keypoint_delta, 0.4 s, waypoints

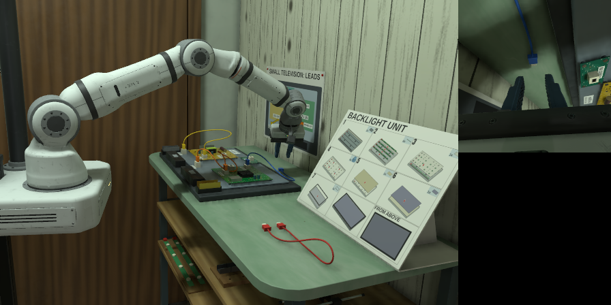R 199 359 1471, -5 87 49, -100 -1 -8, 31. Base. Camera 426, 1 24 97, 100 -2 0

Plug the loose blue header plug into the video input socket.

R503568485495467544495468542 B500500500
